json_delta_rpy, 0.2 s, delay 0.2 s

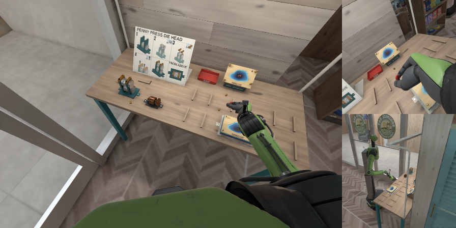R 498 -365 192, 75 34 -57, 27 -94 -20, 1, tips 15 36 124, 16 58 125, 7 45 63, -10 43 56. Base. Head -8 58. Camera 115 -12 782, 53 -7 -85, -14 -99 0

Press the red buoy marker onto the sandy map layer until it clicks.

{"arm": {"position": {"x": 0.3, "y": 2.4, "z": -0.1}, "grip": 0.00}, "base": {"forward": -1.3, "left": 0.0, "turn_left": -0.5}}
